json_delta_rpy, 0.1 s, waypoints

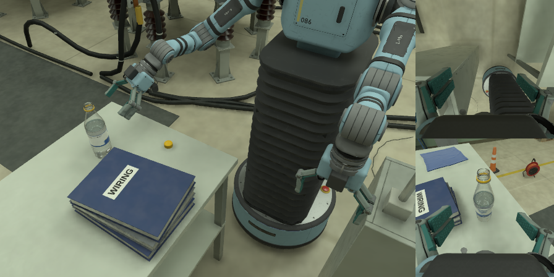R 517 -480 172, 75 -32 -57, -39 -92 0, 120. L 553 212 215, 0 0 -100, 0 -100 0, 120. Camera 1038 209 804, -61 -39 -69, -54 84 0

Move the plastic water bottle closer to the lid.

{"right": {"position": {"x": -0.3, "y": 0.0, "z": -0.9}}, "left": {"position": {"x": 0.0, "y": -0.1, "z": -0.9}}}
